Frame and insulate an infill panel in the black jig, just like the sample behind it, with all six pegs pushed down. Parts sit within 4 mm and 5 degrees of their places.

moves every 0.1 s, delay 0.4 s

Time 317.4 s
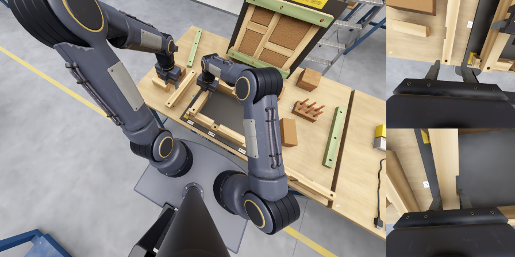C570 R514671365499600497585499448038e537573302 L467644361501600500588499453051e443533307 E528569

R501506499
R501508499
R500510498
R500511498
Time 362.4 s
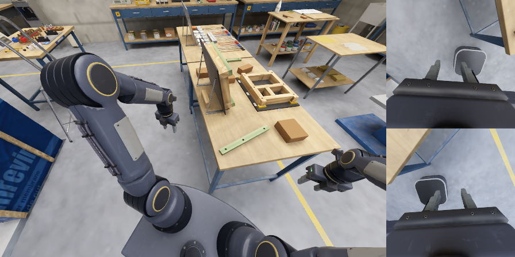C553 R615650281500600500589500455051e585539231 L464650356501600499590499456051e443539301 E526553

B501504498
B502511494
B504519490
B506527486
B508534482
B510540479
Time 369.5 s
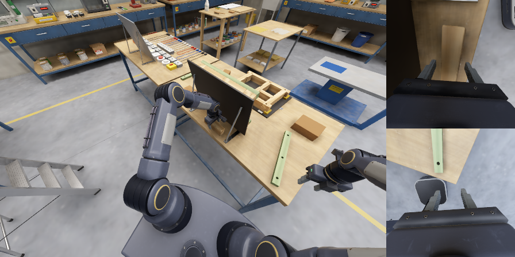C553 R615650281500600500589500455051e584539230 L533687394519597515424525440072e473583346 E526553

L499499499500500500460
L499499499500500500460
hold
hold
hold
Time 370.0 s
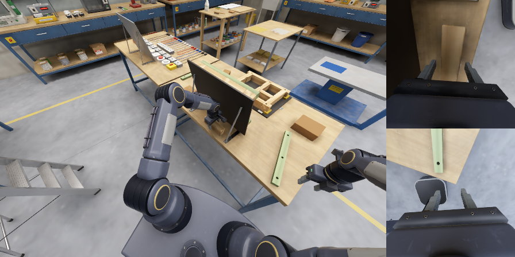C553 R615650281500600500589500455051e584539230 L534687394519597515424525440059e473583346 E526553

hold
L500500499500500500490
L499497499
L498492498
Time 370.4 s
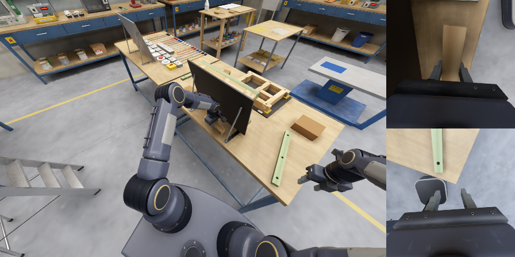C553 R615650281500600500589500455051e584539231 L534687394519597515424525440038e473583346 E526553

L497485497
L496480496
L496482496
L497486498
L498492499
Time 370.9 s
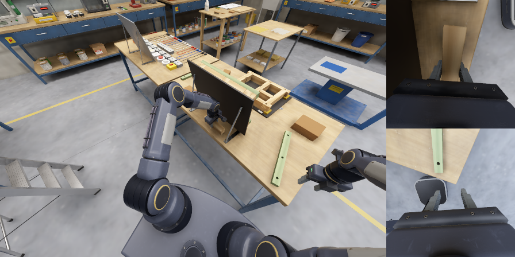C553 R615650281500600500589500455051e584539230 L533684394519597515424524440038e472581345 E526553

hold
L499499499
hold
hold
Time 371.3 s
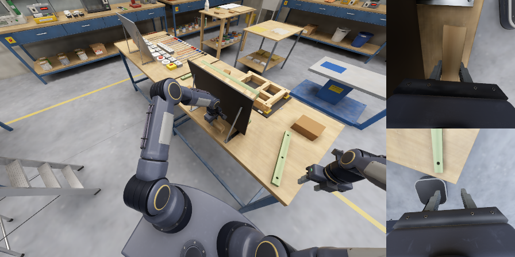C553 R615650281500600500589500455051e584539230 L532679393519597515424524440038e470577343 E526553

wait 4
L499499500
hold
hold
L499498499
L498498498
L495496496
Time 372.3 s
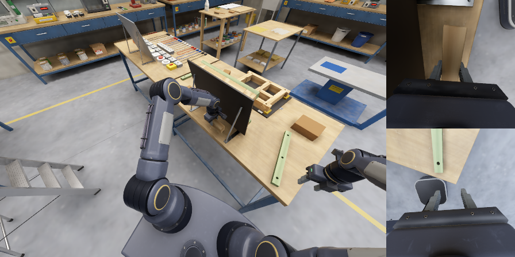C553 R615650281500600500589500455051e584539230 L532679393519597515424524440038e470577343 E526553

L490494492
L483490486
L475486480
L468481472499500501500
L462479466498500502500
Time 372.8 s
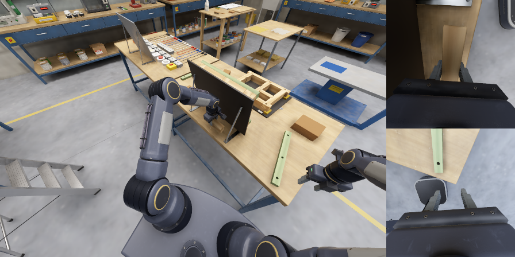C553 R615650281500600500589500455051e584539230 L530678392519597515424524440038e469575342 E526553

L459478460497500504500
L458479457495500505500
L459478455494501506500
L460479456494501506500
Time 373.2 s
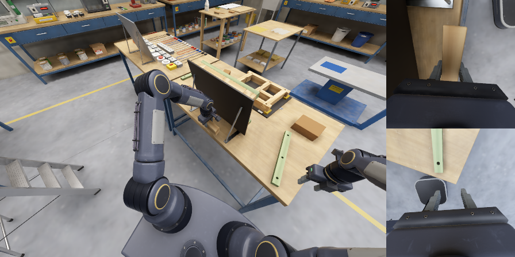C553 R615650281500600500589500455051e584539230 L517671381518597515424523440038e459564336 E526553

L461479456495500506500
L461480457495500506500
L465482461495500506500
L470484467495500505500
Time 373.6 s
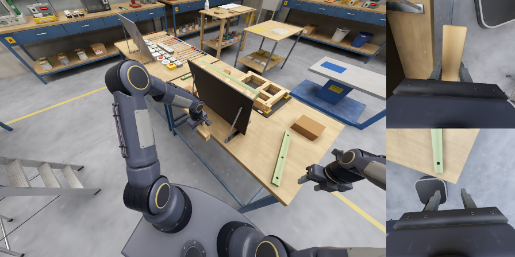C553 R615650281500600500589500455051e584539231 L500662364510599508422513439038e448551323 E526553

L479489476496500504500
L487493485
L494496493
hold
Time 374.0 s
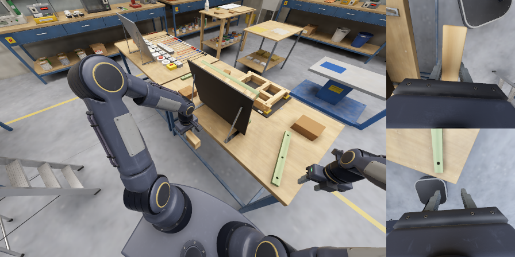C553 R615650281500600500589500455051e585539231 L486655348503600502422503438038e441543309 E526553

hold
hold
B499499501
B498494503
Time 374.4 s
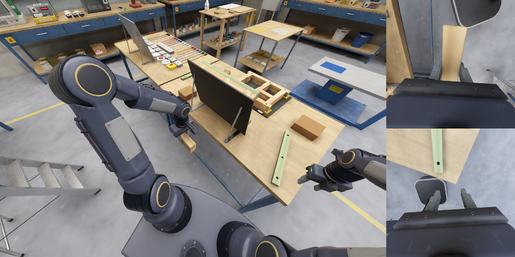C553 R615650281500600500589500455051e585539231 L482654344501600500422501438038e439542306 E526553

B495488507
B492480511
B490474514
B488467518
B486462522
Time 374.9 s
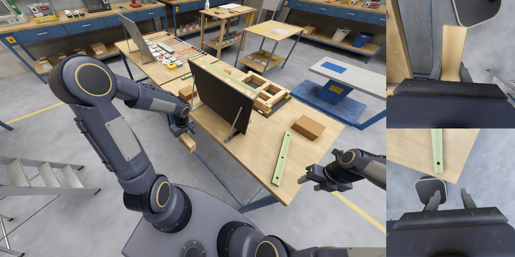C553 R615650281500600500589500455051e586539230 L482654344501600500422501438038e440542304 E526553

B483456525
B481450528
B479445530
B478441533
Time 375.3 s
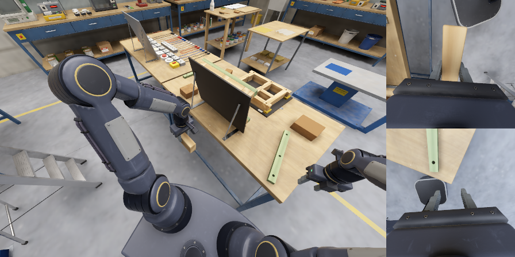C553 R615650281500600500589500455051e586539230 L482654344501600500422501438038e440542303 E526553

B477438534
B476435536
B476432538
B475431539
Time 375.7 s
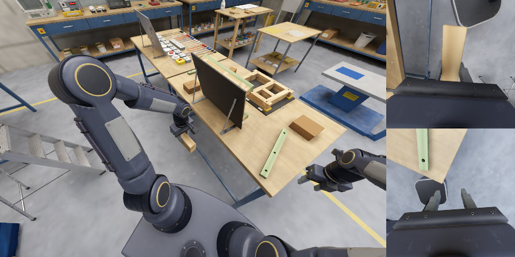C553 R615650281500600500589500455051e587539229 L482654344501600500422501438038e440542302 E526553

B475431538
B474429539
B475430539
B475431538
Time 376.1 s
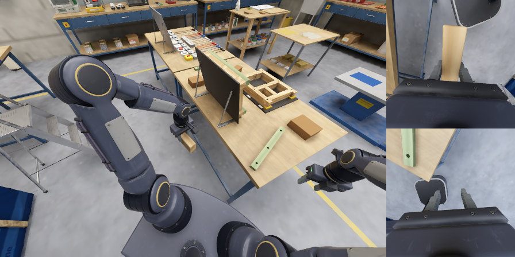C553 R615650281500600500589500455051e587539229 L482654345501600500422501438038e441542302 E526553

B476434537
B476435536
B477438535
B479442532
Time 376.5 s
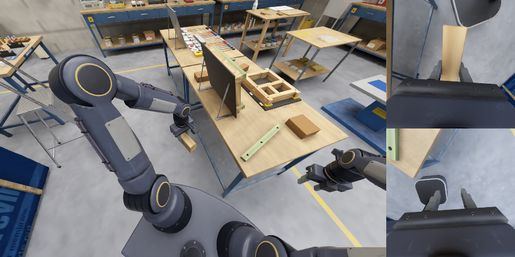C553 R615650282500600500589500455051e587539230 L482654345501600500422501438038e440542303 E526553

B480445531
B481450528
B483457524
B485461521
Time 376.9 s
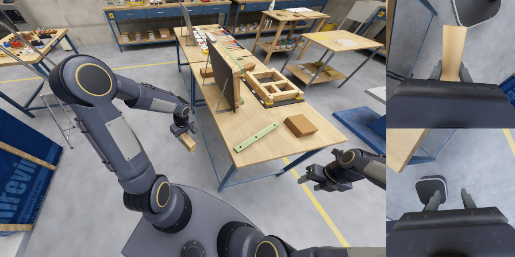C553 R615650282500600500589500455051e587539230 L482654345501600500422501438038e440542303 E526553

B488469517
B491475514
B493481511
B495488507
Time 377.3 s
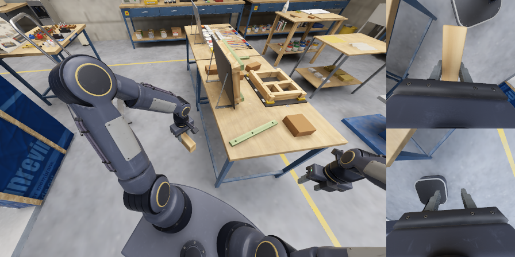C553 R615650282500600500589500455051e586539231 L482654345501600500422501438038e440542304 E526553

B498494503
B500497501
B500496502
B499493504
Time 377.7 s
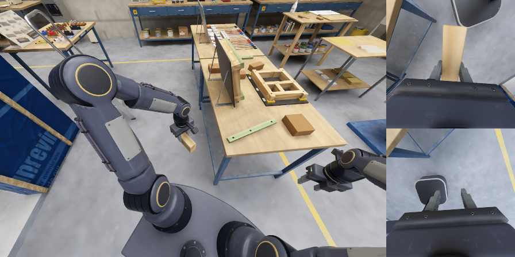C553 R615650282500600500589500455051e584539231 L482654345501600500422501438038e439542306 E526553

B499489505
B498485507
B498482508
B498479510
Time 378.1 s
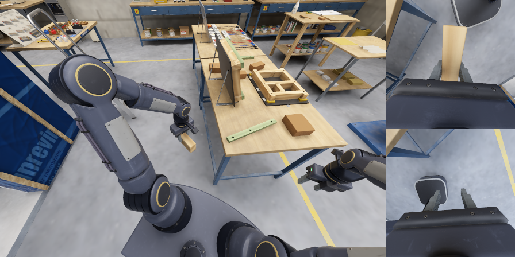C553 R615650281500600500589500455051e585539230 L482654344501600500422501438038e439542305 E526553

B498475512
B498472513
B497469514
B497466516
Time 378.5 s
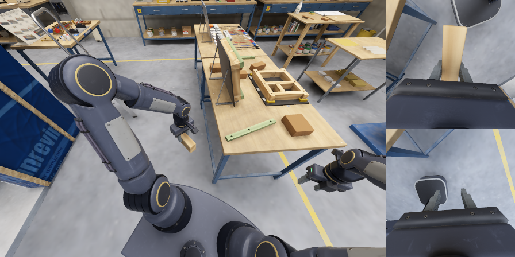C553 R615650281500600500589500455051e585539231 L482654345501600500422501438038e439542306 E526553

B497462518
B497459519
B496457520
B496454522
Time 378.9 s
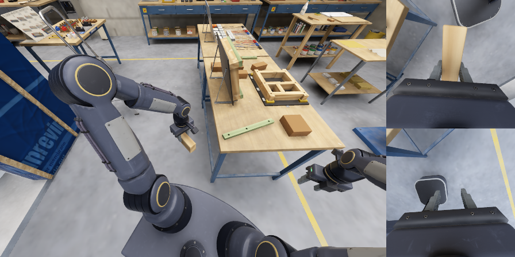C553 R615650281500600500589500455051e585539231 L482654344501600500422501438038e439542305 E526553

B496450524
B496447525
B496445525
L500499499 B496443526
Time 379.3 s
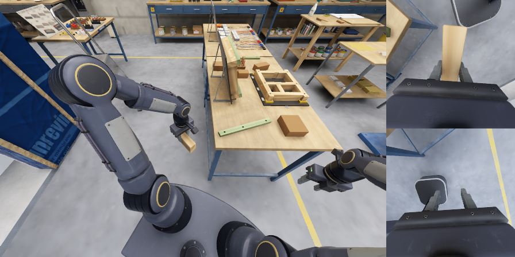C553 R615650281500600500589500455051e587539230 L482654344501600500422501438038e440542304 E526553

B495441527
B495438529
B495435531
B495434531
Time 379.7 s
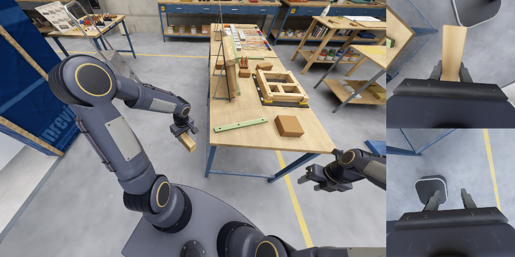C553 R615650281500600500589500455051e587539230 L482654345501600500422501438038e441542304 E526553

B495433531
B495431532
B495428534
B495428534
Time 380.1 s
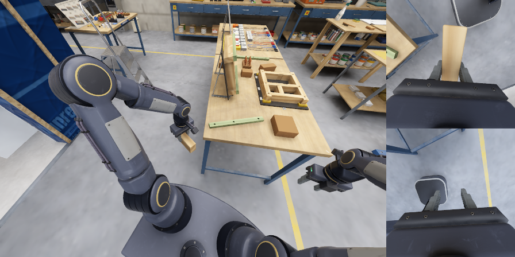C553 R615650281500600500589500455051e585539231 L482654345501600500422501438038e439542306 E526553

B495425535
B495424536
B495425535
B495421537
